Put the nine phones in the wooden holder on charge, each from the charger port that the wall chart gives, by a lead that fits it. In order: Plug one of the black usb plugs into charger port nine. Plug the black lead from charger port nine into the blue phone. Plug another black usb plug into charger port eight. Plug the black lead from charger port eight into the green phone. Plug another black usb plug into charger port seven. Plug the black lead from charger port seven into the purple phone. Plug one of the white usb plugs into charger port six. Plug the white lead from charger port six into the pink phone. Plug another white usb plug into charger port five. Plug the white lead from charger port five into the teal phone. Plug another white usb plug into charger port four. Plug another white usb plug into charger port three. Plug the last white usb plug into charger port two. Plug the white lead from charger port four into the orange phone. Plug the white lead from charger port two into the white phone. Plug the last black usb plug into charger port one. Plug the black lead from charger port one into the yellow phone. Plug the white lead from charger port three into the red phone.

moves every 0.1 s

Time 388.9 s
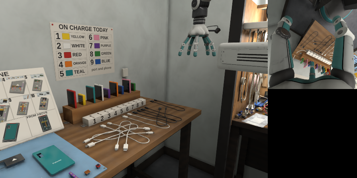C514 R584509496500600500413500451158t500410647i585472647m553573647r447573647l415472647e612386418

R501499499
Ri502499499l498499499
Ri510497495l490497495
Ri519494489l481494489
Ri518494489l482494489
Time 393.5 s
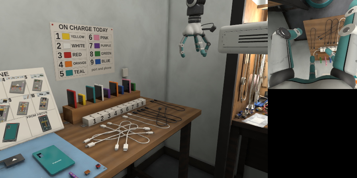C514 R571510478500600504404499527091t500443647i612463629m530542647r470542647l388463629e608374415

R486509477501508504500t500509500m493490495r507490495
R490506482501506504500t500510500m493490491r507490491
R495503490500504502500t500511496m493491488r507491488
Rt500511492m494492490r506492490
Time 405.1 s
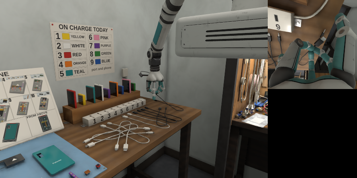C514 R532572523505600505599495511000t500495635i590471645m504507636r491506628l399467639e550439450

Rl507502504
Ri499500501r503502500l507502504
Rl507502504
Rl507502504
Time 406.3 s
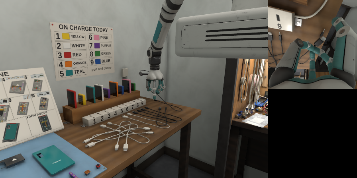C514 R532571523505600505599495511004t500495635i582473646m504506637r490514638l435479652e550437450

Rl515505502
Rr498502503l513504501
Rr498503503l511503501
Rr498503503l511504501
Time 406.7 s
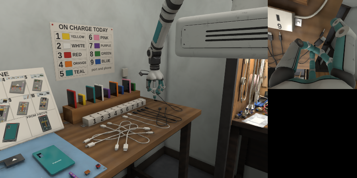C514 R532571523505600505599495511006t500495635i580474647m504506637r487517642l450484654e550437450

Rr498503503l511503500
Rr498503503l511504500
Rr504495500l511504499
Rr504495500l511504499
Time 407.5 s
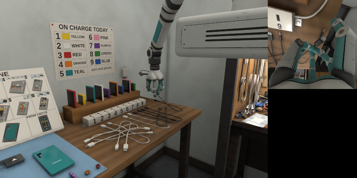C514 R532571523505600505599495511002t500495635i580474647m503506637r491512645l474491652e550437450

Rr504494499l511503497
Rr504494499l510503497
Rr503495500l510504497
Rr502497500l510504497
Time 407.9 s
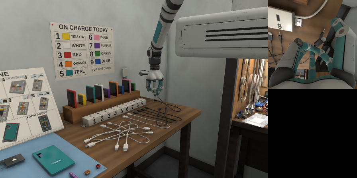C514 R532571523505600505599495511000t500496635i580474647m504506637r492510647l484494650e550437450

Rr502498500l509503497
Rl507503497
hold
hold
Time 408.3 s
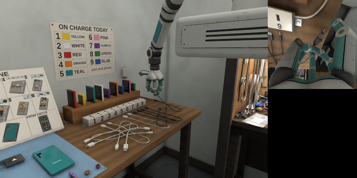C514 R532571523505600505599495511000t500498633i580474647m503507637r493511647l487495649e550437450

hold
Rm493489491
hold
Rt500503502i493503501m499496501
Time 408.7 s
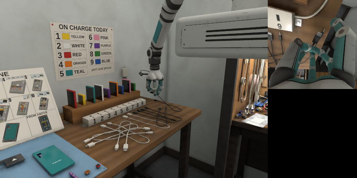C514 R532571523505600505599495511000t500497633i580474647m503507637r493511648l487495649e550437450

Rt500497508i485505503
Rt500496509i485505503m499497501
Rt500493509i490503503m499498502
Rt500493507i491503503m499499502
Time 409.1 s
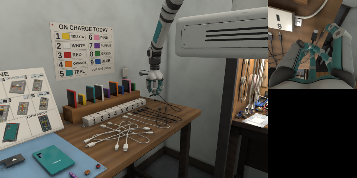C514 R532571523505600505599495511003t500493643i565479650m505506642r494511648l488495649e550437450

Rt500494505i492503502m500500502
Ri490503502m501503503
Ri489504502m501504503
Ri490503501m501504503
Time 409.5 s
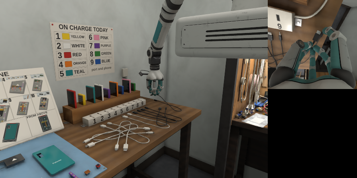C514 R532571523505600505599495511006t500489646i555482653m507508645r494511648l488495649e550437450

Ri489504501
Ri489504500
Ri489504500
Ri489503500
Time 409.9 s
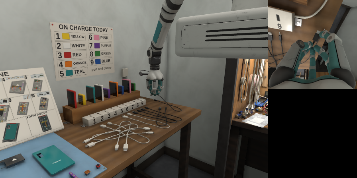C514 R532571523505600505599495511008t500489646i542487653m508509646r494511647l488495649e550437450

Rt500515492i495501498m491489492r507488492l510504494
Rt500519488i491503500l513505493
Ri485505496m491490492r507488492l512505493
Ri485505496m491490491r508488491l512504493
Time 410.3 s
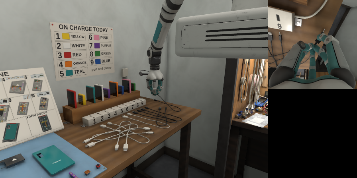C514 R532571523505600505599495511001t500495644i530490652m506507645r495509646l490497648e550437450

Ri485505495
Ri486505494
Ri486505494
Ri487505493
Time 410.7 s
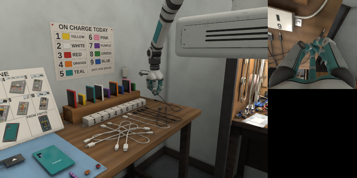C514 R532571523505600505599495511000t500495644i515494646m506506644r495509646l490497648e550437450

Ri487506493
Ri488507492
Ri488506492
Ri488505492
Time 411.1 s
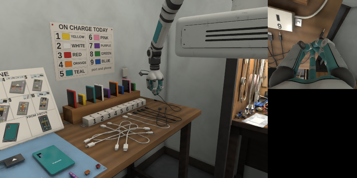C514 R532571523505600505599495511000t500495644i512495644m506507644r495509646l490497648e550437450

hold
hold
hold
Ri507499500l510503494
Rl513504492
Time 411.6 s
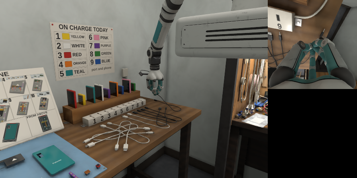C514 R532571523505600505599495511000t500495644i512495644m506507644r495509646l490497648e550437450

hold
Ri507500500
Ri507501499
Ri507501499
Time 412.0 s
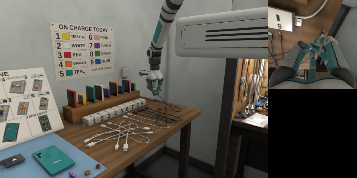C514 R532571523505600505599495511000t500495644i520494643m506506644r495509646l490497647e550437450

Ri508500500m491490491
Ri510497502
Ri511495503
Ri512494503
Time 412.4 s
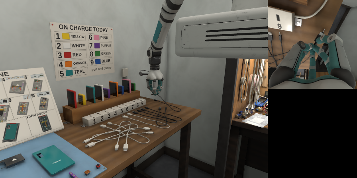C514 R532571523505600505599495511000t500495644i530492644m505506644r495509646l490497647e550437450

Ri512495502
Ri511495501
Ri510496501
Ri514495502
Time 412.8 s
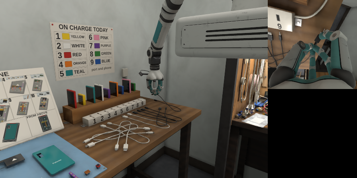C514 R532571523505600505599495511000t500495644i543486646m505506644r495509646l490497647e550437450

Ri515495501
Ri513496500
Ri511497499
Ri507498499
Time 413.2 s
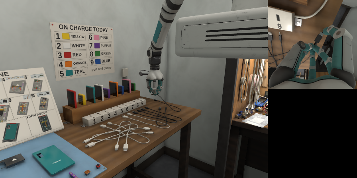C514 R532571523505600505599495511000t500495644i558481647m505506644r495509646l490497647e550437450

hold
hold
hold
hold
Rt500493503i486504500m502504503r499499501l502500499
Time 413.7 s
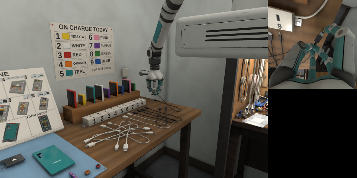C514 R532571523505600505599495511000t500495644i562480647m505506644r495509646l490497647e550437450

Ri494502503
Ri494502503
Ri494502503
Ri494502502
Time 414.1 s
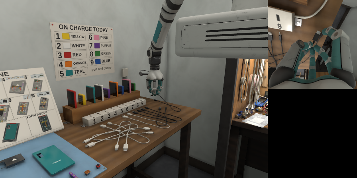C514 R532571523505600505599495511007t500490646i553483650m508509646r493510648l488494649e550437450

Ri494502502
Ri494502502
Ri494502502
Ri494502502
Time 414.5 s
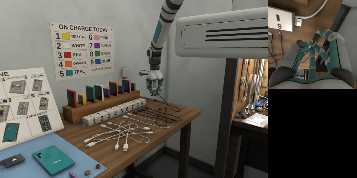C514 R532571523505600505599495511007t500489646i546485652m508509647r493510648l488494649e550437450

Ri493502501
Ri491503501
Ri490503500
Rt500510496i503499498m493492495r505492495l508505495
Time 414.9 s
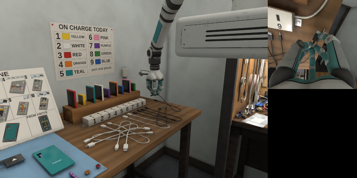C514 R532571523505600505599495511007t500490646i537488653m508509646r493510648l488494649e550437450

Rt500519489i487504497m491489492r508488492l513506492
Rt500518489i485505496m491490492
Ri485505496m492490491r508489492l513505492
Ri486505495
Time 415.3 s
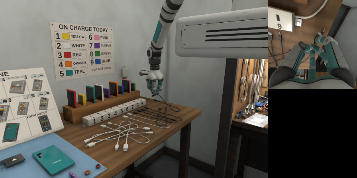C514 R532571523505600505599495511000t500497643i524492649m505505644r495508647l490496647e550437450

Ri486505494m491490491
Ri486504493
Ri487504493m491490491
Ri488504493
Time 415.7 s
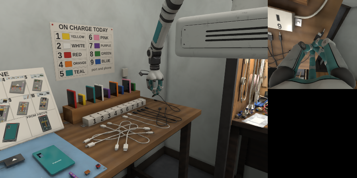C514 R532571523505600505599495511000t500497643i513495644m506506644r495508647l490496647e550437450

Ri489504494
Ri489504493
Ri489504493
hold
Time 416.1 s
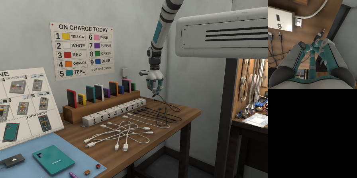C514 R532571523505600505599495511000t500497643i512496644m505506644r495508647l490496647e550437450

Ri507498503r506491493l509503494
Ri506498500r508488491l513505492
Ri506498500
Ri506498500r508489492
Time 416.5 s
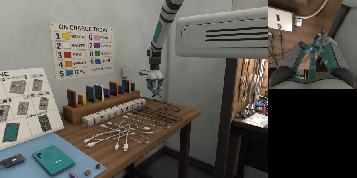C514 R532571523505600505599495511000t500498642i517494644m506506644r494508646l490496647e550437450

Ri508498500
Ri508498501
Ri509498501
Ri510497502
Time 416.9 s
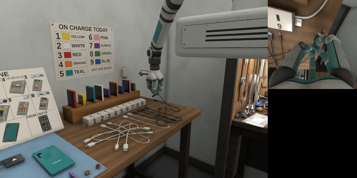C514 R532571523505600505599495511000t500498642i527491645m506506644r494508646l489496647e550437450

Ri510497502
Ri510497501
Ri510497501
Ri510497500
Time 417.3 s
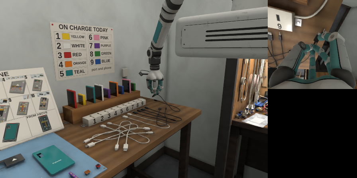C514 R532571523505600505599495511000t500498642i538488647m506506644r494508646l489496647e550437450

Ri510497500m491490491
Rt500494502i492502501m501504502r501498500l505502498
Rt500488504i494502502
Ri494502502
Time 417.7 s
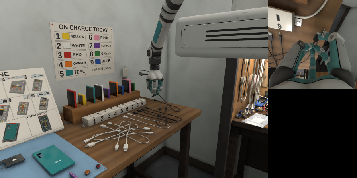C514 R532571523505600505599495511004t500492644i537488648m508508646r494510648l488494649e550437450

Ri494502501
Ri494502501
Ri494502501
Ri494502501
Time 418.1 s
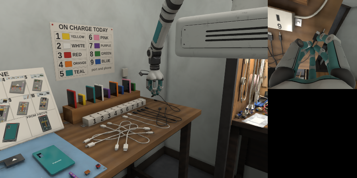C514 R532571523505600505599495511008t500487646i532490650m508509646r494509648l489494649e550437450

Ri494502501
Ri494502501
Rt500499501i494502500
Ri494502500
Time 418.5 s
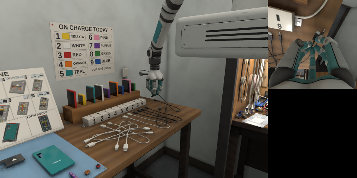C514 R532571523505600505599495511008t500487646i525492651m508509646r494509648l489494649e550437450

Ri494502500
Ri493502500
Ri493502496
Ri490503497
